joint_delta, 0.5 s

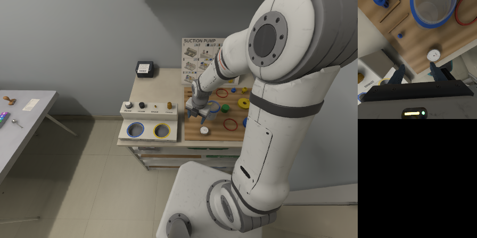R joints -34 20 129 1 31 45, 384 223 114, -1 0 -100, -20 -98 0, 66. Torso joints 530. Base. Head 20 57. Camera -11 174 717, 51 19 -84, 35 -94 0

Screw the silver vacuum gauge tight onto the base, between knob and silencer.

R565525569496407157500 B500500500
